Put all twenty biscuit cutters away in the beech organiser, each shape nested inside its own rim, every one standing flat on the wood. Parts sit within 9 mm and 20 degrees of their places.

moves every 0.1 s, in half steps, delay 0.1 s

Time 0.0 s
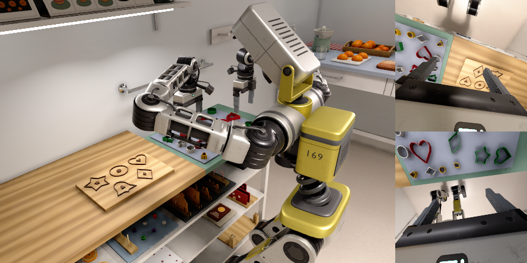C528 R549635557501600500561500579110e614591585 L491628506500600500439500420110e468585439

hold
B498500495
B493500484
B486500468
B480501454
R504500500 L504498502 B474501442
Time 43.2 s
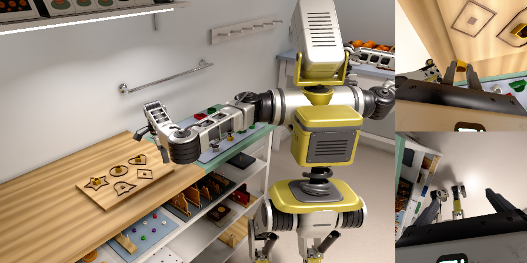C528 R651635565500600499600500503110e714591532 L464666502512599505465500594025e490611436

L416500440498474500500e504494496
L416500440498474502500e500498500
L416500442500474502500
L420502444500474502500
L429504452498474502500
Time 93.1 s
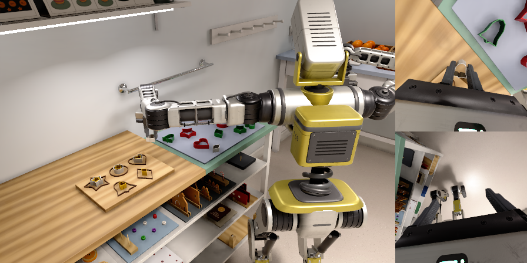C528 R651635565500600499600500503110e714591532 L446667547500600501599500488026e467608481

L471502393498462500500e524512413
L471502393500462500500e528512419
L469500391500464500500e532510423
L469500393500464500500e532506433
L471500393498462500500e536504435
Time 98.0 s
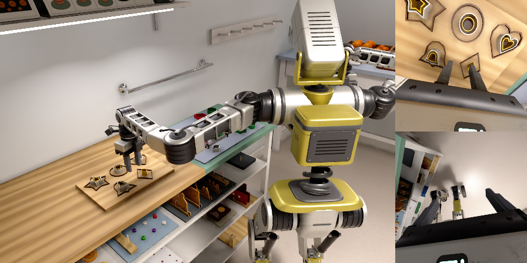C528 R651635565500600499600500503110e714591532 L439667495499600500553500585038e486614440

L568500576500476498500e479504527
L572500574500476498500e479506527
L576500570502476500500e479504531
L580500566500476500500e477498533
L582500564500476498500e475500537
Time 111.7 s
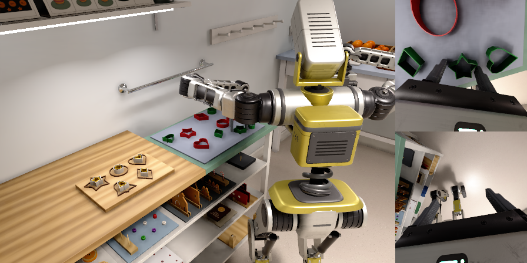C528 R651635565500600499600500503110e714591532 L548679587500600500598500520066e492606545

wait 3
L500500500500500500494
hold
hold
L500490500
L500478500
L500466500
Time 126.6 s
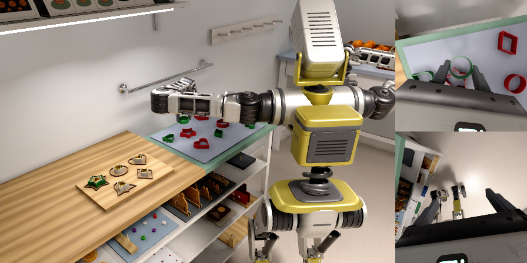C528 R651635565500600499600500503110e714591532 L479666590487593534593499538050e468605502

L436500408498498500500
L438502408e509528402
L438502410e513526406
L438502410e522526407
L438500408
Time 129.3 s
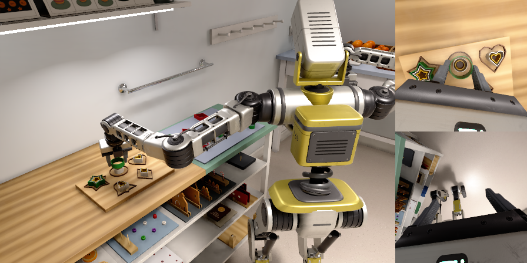C528 R651635565500600499600500503110e714591532 L419668504486593532591500540050e485619443

L498524500
L500526500
L500522500
L500518500
L500512500
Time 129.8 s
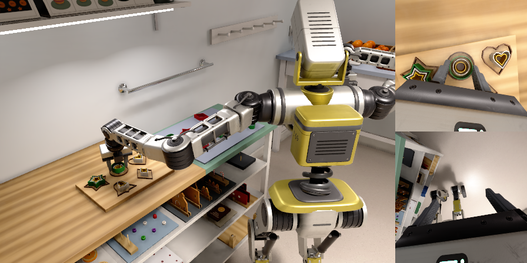C528 R651635565500600499600500503110e714591532 L419674504486593533591500540050e485620443

hold
hold
hold
L500500500500500500510
L500500500500500500509
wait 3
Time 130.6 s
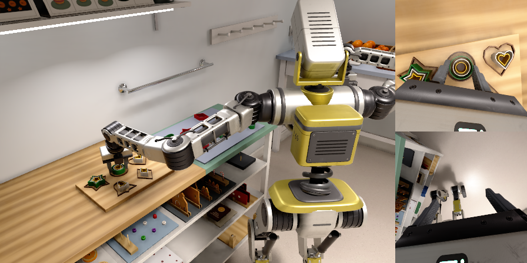C528 R651635565500600499600500503110e714591532 L419676504486593533591500540050e485621443

hold
L500496500
L500490500e500504500
L500482500
L500478500
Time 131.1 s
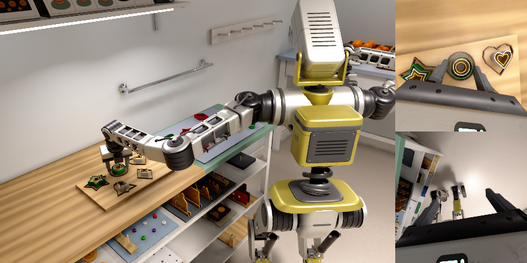C528 R651635565500600499600500503110e714591532 L419674504485593533591500540059e485621443

L510476506498502500500
L526474515498504500500
L547476527496506498503
L565484540494508498500e504492494
L579492554494510498500e504500496
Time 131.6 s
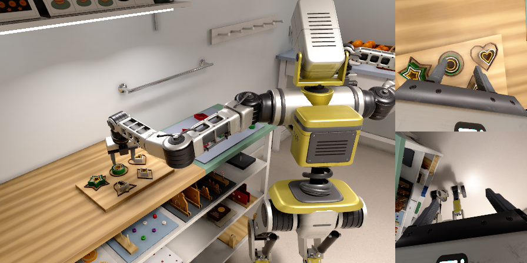C528 R651635565500600499600500503110e714591532 L426668508487594531593500537062e485618442

L588498558496510496500
L590500560496510496500
L592500562494510498500e486492514
L592500562494510498500e481492523
L590500560494510496500e477492527
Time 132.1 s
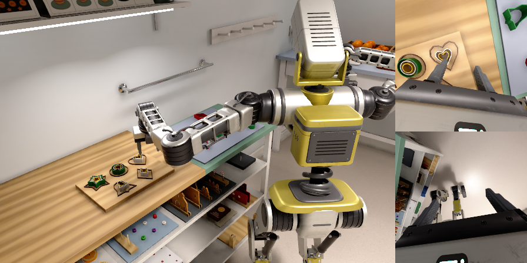C528 R651635565500600499600500503110e714591532 L450667524491596527596501529062e484616443

L590500560494510496500e471492537
L590500562496512498500e467490549
L590502560496512498500e466488557
L590500558494510498500e464490567
L590500558494510498500
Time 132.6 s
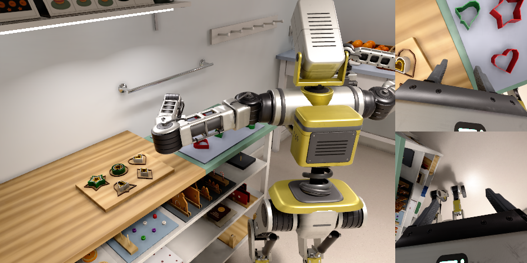C528 R651635565500600499600500503110e714591532 L475667540495597523598501519062e476614454

L588500560494510498500
L588502560494510498500
L588500560494510498500
L588500558496510498500
L588500558496510498500
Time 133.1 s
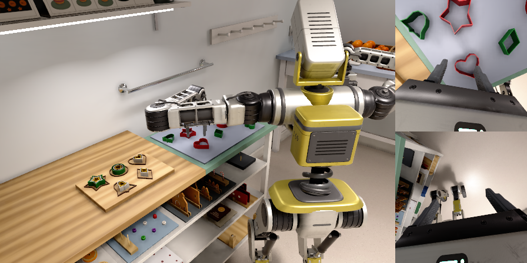C528 R651635565500600499600500503110e714591532 L499667557498599517600501510062e468609480

L586500558494510498500
L586498558494510498500
L586498558494510498500e529478617
L586500558494510500500e535476611
L584500558496510500500e549482609
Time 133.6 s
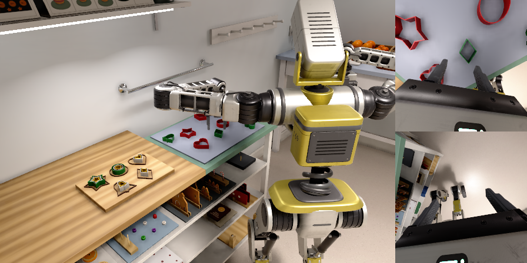C528 R651635565501600499600499503110e714591532 L522667572500599511600500501062e471604512

L584500558496510500500
L584500558494510500500
L584500558494510500500
L582500556496510498500
L579500554496510498500
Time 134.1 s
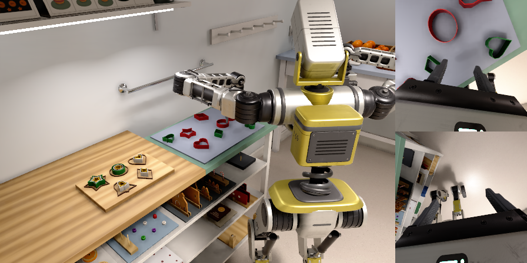C528 R651635565501600499600499503110e714591532 L545667588500600506600501491062e486601540

L571500550496510500500
L563504542494510500500
L549512533496510500500
L535522523498508500500
L520524513498504500500
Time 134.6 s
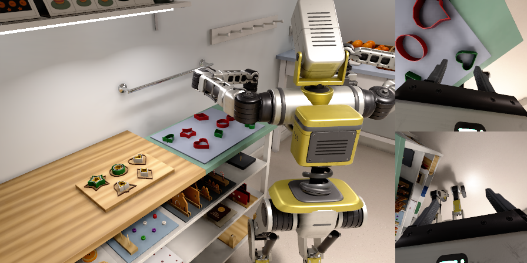C528 R651635565501600499600500503110e714591532 L562669599500600501598500482062e505602554

L508516506
L502508502
Le500496500
hold
hold
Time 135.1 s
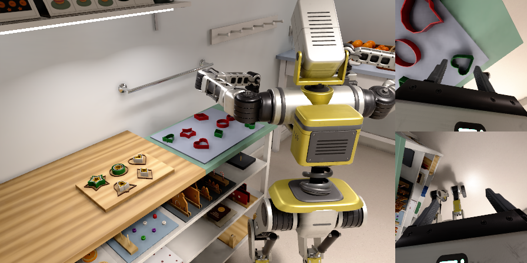C528 R651635565500600499600500503110e714591532 L564672600500600500598500481062e508604556

hold
hold
L500506498
L500514498
L500524500500502500500
L500526500
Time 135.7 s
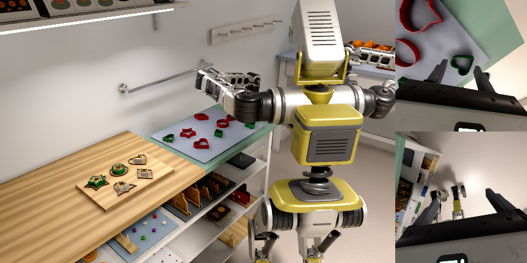C528 R651635565500600499600500503110e714590532 L564674600500600500598500481062e508604556

L500518500
L500510500
hold
L500502500
L500500500500500500485
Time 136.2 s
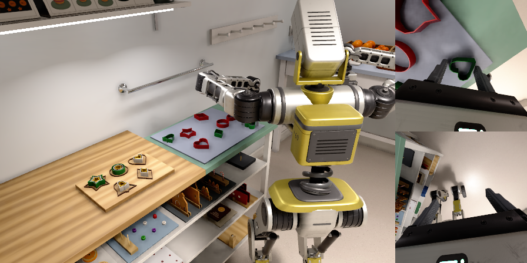C528 R651635565500600499600500503110e714590532 L564678600500600500598500480062e509607556

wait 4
L500500500500500500494
hold
hold
L500490500
L500478500
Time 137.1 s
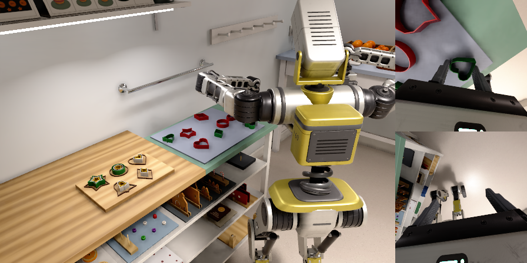C528 R651635565500600499600500503110e714590532 L564678600500600500598500480052e509607556

L500466500
L496462498
L484464490500506500500
L465472479500516500500
L443480466500524500500
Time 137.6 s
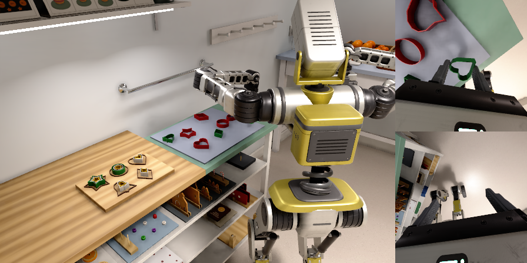C528 R651635565500600499600500503110e714590532 L561669599500600500597500477052e506603555

L425488454500526500500
L413494446498528500500
L406496444498528500500
L406498442498528500500
L406500440500528502500e434498414
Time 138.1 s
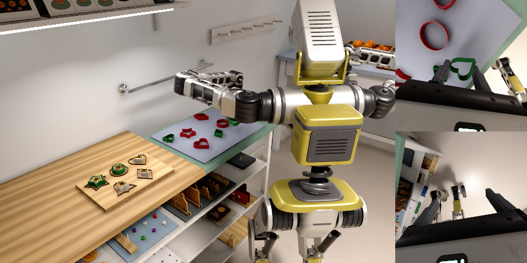C528 R651635565500600499600500503110e714590532 L539667586501600500588500453052e487601541

L404502443500528502500e440500408
L404500443498528500500
L404500443498528500500
L404502443500528502500
L404500443500528502500
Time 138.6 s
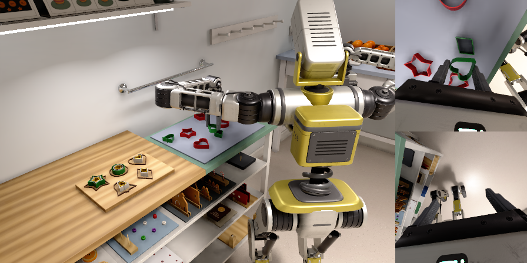C528 R651635565500600499600500503110e714591532 L513667570501600500573500432052e471603515

L404500443498530500500
L404500441498530500500
L404502441500528500500
L406500442500528502500
L404500443498528502500e510518422
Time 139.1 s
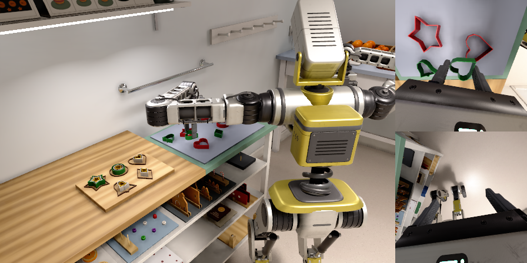C528 R651635565500600499600500503110e714591532 L487667554501600500552500415052e467607487

L404500443500528502500e512518430
L404500443500530500500e514514438
L404500443498530500500e515510448
L406500444500528502500e515510456
L408502442500528502500e513506464
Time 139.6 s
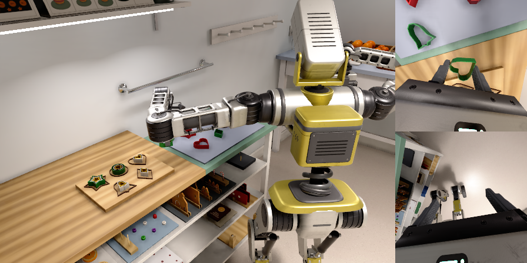C528 R651635565500600499600500503110e714591532 L461667538501600500528500404052e470611468

L410500444500530502500e511508472
L419500452500530500500
L433504460500528500500
L451506469498524502500
L465506481498518502500
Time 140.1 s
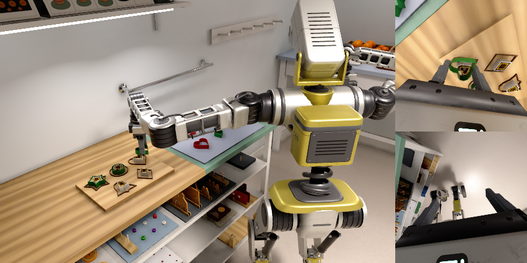C528 R651635565500600499600500503110e714591532 L440667525501600500502500400052e473613461

L482508490500510502500
L494510496
hold
L500502502
hold
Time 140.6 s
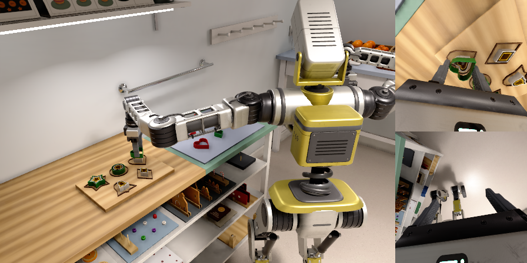C528 R651635565500600499600500503110e714591532 L437669523500600500495500400052e473612461

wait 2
L500504500
L498508502500500498500
L498516502
L500522500
L500524500
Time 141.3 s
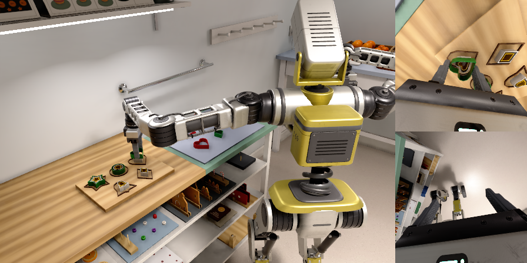C528 R651635565500600499600500503110e714591532 L436671524501600500495500400052e473612462

L500522500
L500516500e502508498
L500510500
L500506500
L500502500
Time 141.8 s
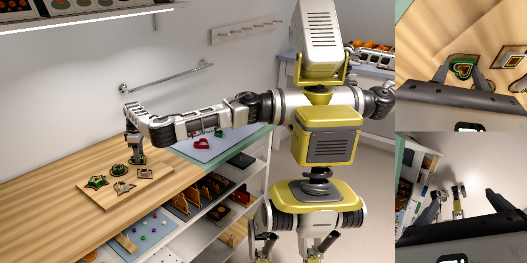C528 R651635565500600499600500503110e714591532 L436676524501600500495500400052e473613462

hold
hold
L500500500500500500510
L500500500500500500509
hold
hold
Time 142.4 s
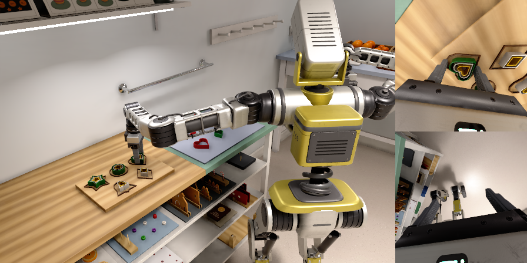C528 R651635565500600499600500503110e714591532 L436676524500600500495500400061e473613462

L500496500
L500490500
L500482500
L500476500
L504474508500504500500
